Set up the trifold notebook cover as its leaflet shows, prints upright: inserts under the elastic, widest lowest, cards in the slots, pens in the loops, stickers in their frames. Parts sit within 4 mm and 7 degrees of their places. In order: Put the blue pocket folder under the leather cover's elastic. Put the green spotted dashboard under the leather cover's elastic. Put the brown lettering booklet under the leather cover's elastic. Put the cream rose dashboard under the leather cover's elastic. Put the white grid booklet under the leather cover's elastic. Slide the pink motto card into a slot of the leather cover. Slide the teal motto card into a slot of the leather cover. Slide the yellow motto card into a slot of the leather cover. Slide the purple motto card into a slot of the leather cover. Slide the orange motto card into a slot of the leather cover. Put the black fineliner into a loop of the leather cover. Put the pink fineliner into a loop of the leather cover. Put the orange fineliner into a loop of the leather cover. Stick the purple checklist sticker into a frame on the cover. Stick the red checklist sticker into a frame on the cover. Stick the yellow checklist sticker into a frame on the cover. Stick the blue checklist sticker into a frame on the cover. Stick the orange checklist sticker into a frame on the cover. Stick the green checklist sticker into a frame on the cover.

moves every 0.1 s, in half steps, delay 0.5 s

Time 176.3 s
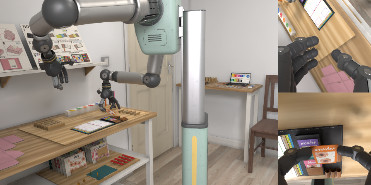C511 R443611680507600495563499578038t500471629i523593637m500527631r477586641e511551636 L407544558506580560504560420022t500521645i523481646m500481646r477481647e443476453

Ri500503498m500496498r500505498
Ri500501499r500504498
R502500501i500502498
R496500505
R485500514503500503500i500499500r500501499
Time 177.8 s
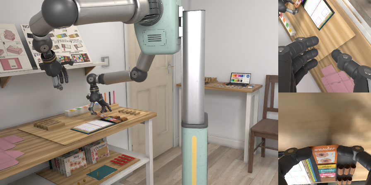C511 R429615683513599491562499578038t500471630i523590638m500527631r477590638e499545647 L407544558507580560504560420022t500521645i523481646m500481646r477481647e444476453

R507500498
R505498494
R506500490
R508502494
R511502496
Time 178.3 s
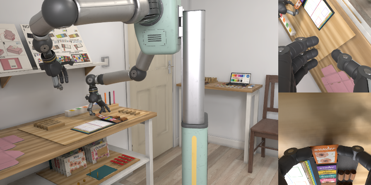C511 R428617684512599492562499578038t500471630i523590638m500527631r477591638e499545648 L407544558507580560504560420022t500521645i523481646m500481646r477481647e444476453

R511502496
R512502495498500499500
R512502492497500497500
R511502494495500496500
hold
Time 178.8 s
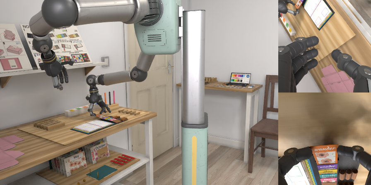C511 R429617683512599492562499578038t500471630i523590638m500527631r477591638e501546646 L407544558507580560504560420022t500521645i523481646m500481646r477481647e444476453

hold
R507500495497498497500
R512502492497498495500t500502499m500497499
Rt500501500m500499500
R504500498t500499500m500501500
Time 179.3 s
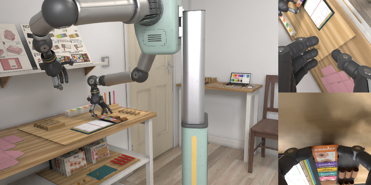C511 R432618681514598490562499578038t500471630i523590638m500527631r477591638e501546645 L407544558507580560504560420022t500521645i523481646m500481646r477481647e444476453

hold
Rt500498500m500502500
Rt500497500i500505496m500503500r500505496
Ri500508494r500509494
Ri500510493r500509494
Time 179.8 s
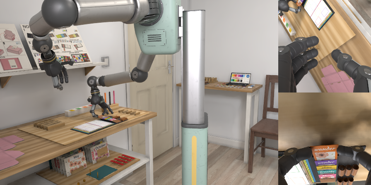C511 R433619680517598488561499579038t500471630i523590638m500527631r477591638e501546645 L407544558507580560504560420022t500521645i523481646m500481646r477481647e444476453

Rr500507495
Ri500504497r500503497
Ri500502498r500502498
R499492504502500504500r500502498
R495488506503502508500t500504500m500498500
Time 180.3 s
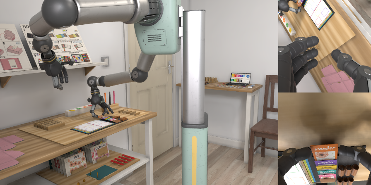C511 R433619680517598488561499579043t500469629i523596634m500530631r477597634e501546645 L407544558507580560504560420022t500521645i523481646m500481646r477481647e444476453

R492490509505502510500t500507500m500495500
R491494511506500511500t500510500m500491500
R490498512506500511500t500512499m500489500
R491504511505500507500t500510499m500489500
R494508510502500504500t500498499i500499501m500498499r500502498
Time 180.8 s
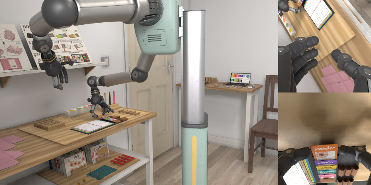C511 R432618680515598489562499579044t500468629i523602629m500530631r477600632e501547644 L407544558507580560504560420022t500521645i523481646m500481646r477481647e444476453

R498510506t500499499i500496503m500496498r500499501
R510508495502500501500t500497500i500501500m500498500r500502498
R520504486t500502500
R527502481t500505500
R526500483t500503499i500499501m500498499
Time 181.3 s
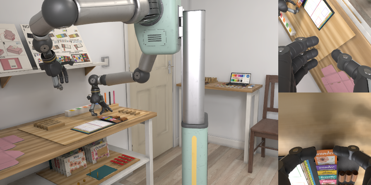C511 R429618683507600494562500579019t500481629i523602629m500518631r477600631e503547646 L407544558507580560504560420022t500521645i523481646m500481646r477481647e444476453

R517500486t500504498i500495504m500495497r500499500
R511502491i500494505m500495498r500497503
R510502495i500494505r500495504
R508500497t500501501i500503497m500503502r500506495
R507498498i500505496r500505495
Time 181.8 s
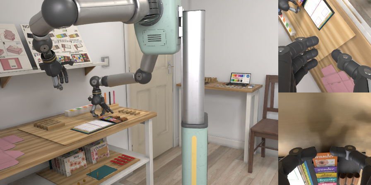C511 R433619681506600495562500579018t500480629i523603629m500516631r477599632e508549642 L407544558507580560504560420022t500521645i523481646m500481646r477481647e444476453

Rr500506495
Rr500504497
hold
R500496500
R496480505r500501499
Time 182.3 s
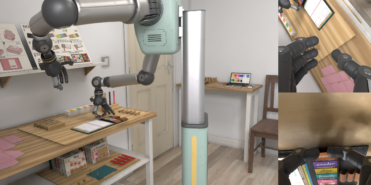C511 R435620678507600495562500579012t500483628i523599632m500512629r477598633e510550641 L407544558507580560504560420022t500521645i523481646m500481646r477481647e443476453

R494464510502500504500
R498458514511500515500
R507460514517500523500
R511460515522500527500
R509466513522500527500
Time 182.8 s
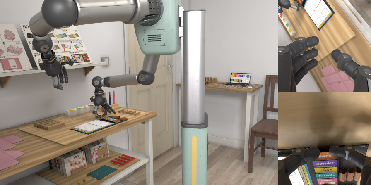C511 R435619678507600495562500579014t500483629i523603629m500515630r477601630e509550640 L407544558507580560504560420022t500521645i523481646m500481646r477481647e443476453

R506480508513500516500e538504514
hold
hold
hold
hold
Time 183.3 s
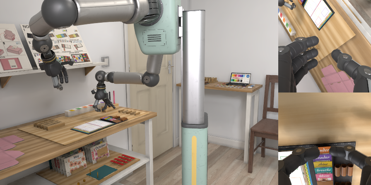C511 R435608682489599508562500579014t500483629i523603629m500515630r477601630e523553638 L407544558507580560504560420022t500521645i523481646m500481646r477481647e444476453

Rt500493507i500496503m500505505r500499501
Rt500476516i500491507m500525516r500489508
Rt500458518i500483512m500540517r500479513
Rt500452510i500480512m500547510r500479512
Rt500461502i500484509m500533502r500485508
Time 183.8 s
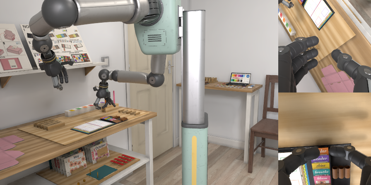C511 R435607683485598512562500579014t500483629i523603629m500515630r477601630e524553639 L406544558507580560504560420022t500521645i523481646m500481646r477481647e443476453

Rt500477498i500487506r500490505
Rm500507499
Rt500495498i500495502m500506499
R503498503500500503500t500500499i500496501m500500499r500497500
R509494508505500507500t500504499i500494500m500495499r500494500
